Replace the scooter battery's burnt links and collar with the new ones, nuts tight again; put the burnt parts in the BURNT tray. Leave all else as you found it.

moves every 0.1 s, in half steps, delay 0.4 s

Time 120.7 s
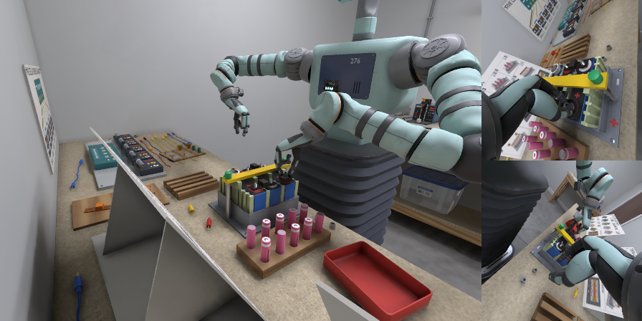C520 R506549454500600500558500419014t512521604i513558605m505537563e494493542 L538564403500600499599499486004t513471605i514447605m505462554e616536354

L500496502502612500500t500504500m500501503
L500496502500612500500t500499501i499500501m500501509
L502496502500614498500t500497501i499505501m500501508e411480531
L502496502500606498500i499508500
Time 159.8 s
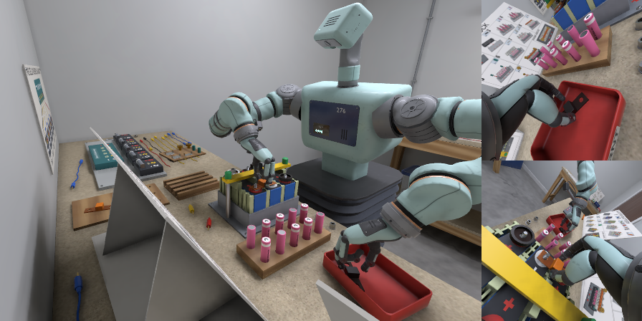C520 R521567392503600499559497419009t514525604i513555605m505538553e488548476 L563589343500600500599500489018t513482604i513440605m506464562e653516339

Rt500498500i500502500 L500386504
R500496504500498500500 L500388502t500497500i500502500
R500494502t500497500m500500501 L500408502
R500490502m500499504 L500434502t501491499i501508499m500500499
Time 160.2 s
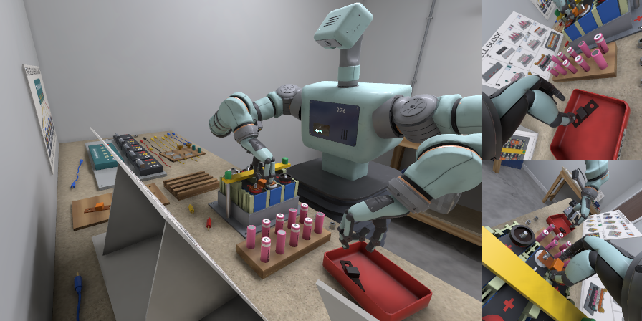C520 R521567392503600499559497419012t513523604i513557605m505538553e488548476 L563576343500600500599500489018t512482604i513440605m506464562e656509341

R500482502t500497500i500501500m500500505 L502464502t500499500i500501500m500500501
R500472502m500500505 Lt501493499i501506499m500500499
R502454504m500500505 Lt500503501i500497501m500500501
R502438504t500501501i500499501m500499505
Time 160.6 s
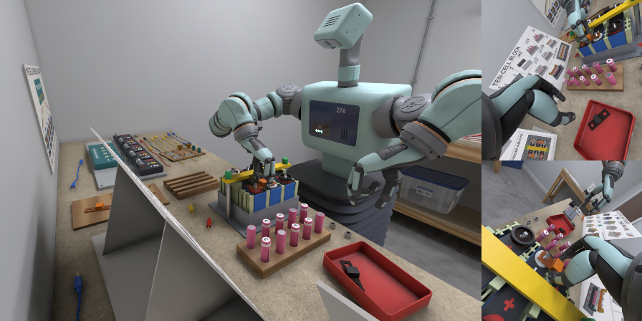C520 R521567392503600499559497419015t513521604i513559605m505538553e488548476 L563552343500600500599500489015t513480604i513441605m506464562e658502345

R500436502t500502500i500498500m500499503 Li499497501
R500442502t500508499i501493499m500499500
R500464504t500502500i500497500m500500501 Lt500501500
R500486504t500506499i500493499m500500499
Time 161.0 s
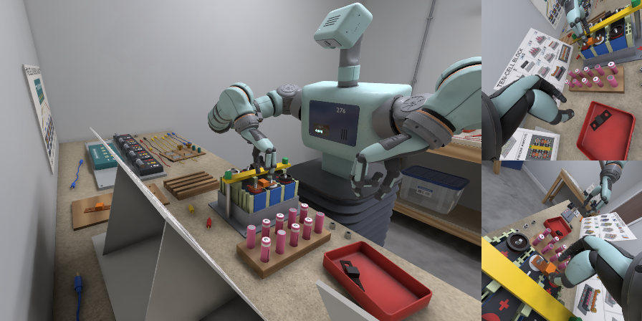C520 R521559392503600499559497419017t513519604i513560605m506537560e487543475 L563549343500600500599500489010t513476604i513444605m506464562e659501346

Rt499497501i499503501m500500501
hold
Rt500496501 B500499501
Rt500498500 B501492510
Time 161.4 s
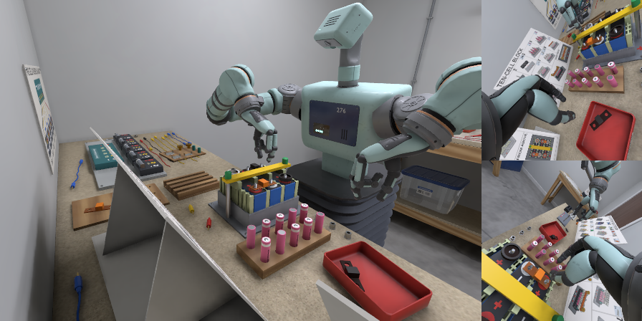C520 R521549392503600499559497419010t513523604i513556605m506536562e485535474 L563549343500600500599500489014t513479605i513442606m506464562e659501346

B502481526
B504469543
B505460554
B506455560
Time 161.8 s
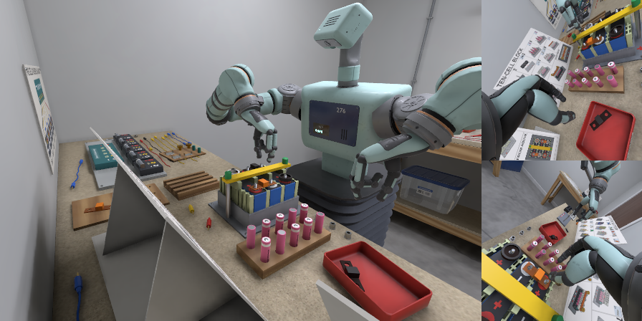C520 R521549391503600499559497420014t513521605i513558606m506536562e485535474 L564550343500600500599500490014t513479605i513442606m506464562e659501346

B506456560
B506461554
B504470542
B502482526
